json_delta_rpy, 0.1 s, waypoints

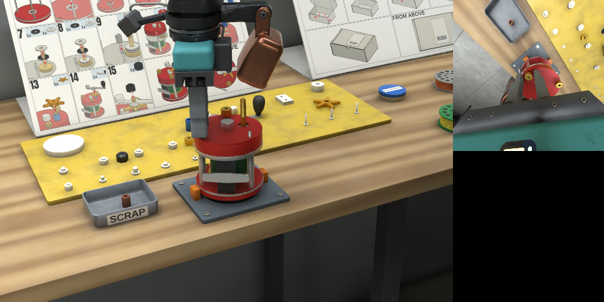R 597 339 119, 0 0 -100, 71 -70 0, 23. Base. Camera -62 898 515, 66 -60 -45, -69 -73 -3

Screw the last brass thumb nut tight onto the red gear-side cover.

{"arm": {"position": {"x": 7.3, "y": -6.9, "z": 30.0}, "rotation": {"roll": 0.1, "pitch": -0.1, "yaw": 13.6}, "grip": 0.22}, "base": {"forward": -0.1, "left": 0.0, "turn_left": 0.0}}
